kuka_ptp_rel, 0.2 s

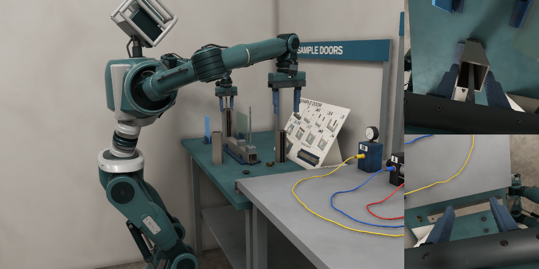R joints 125 64 -114 89 -75 98 -67, 460 -400 332, 0 0 -100, -100 0 0, 59. L joints 109 57 -120 75 -77 80 -76, 519 429 206, 0 0 -100, 100 0 0, 43. Torso joints 397. Base. Camera -104 -1542 546, 23 95 -22, 97 -25 -4

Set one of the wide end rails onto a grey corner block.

L: PTP_REL {A1 -0.19, A2 -0.03, A3 0.03, A4 -0.13, A5 0.09, A6 -0.13, A7 -0.11}
L: GRIP(68.4)
